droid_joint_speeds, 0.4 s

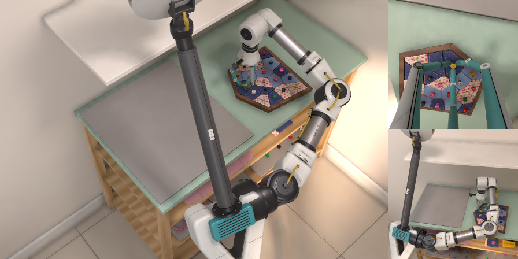R joints 145 62 -89 84 -81 111 -148, 663 -368 31, 0 0 -100, 99 -14 0, 13, tips 0 -13 199, 11 6 199, -12 7 199. Torso joints 14. Base. Camera -341 362 1445, 52 -26 -81, -45 -89 0

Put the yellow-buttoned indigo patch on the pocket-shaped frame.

[0.08, -0.05, 0.05, -0.06, 0.03, 0.13, 0.01, 0.87, 0.000, -0.010, 0.000, 0.011, 0.006, 0.000, -0.005, 0.003, 0.000, 0.000, 0.000, 0.000, 0.000]
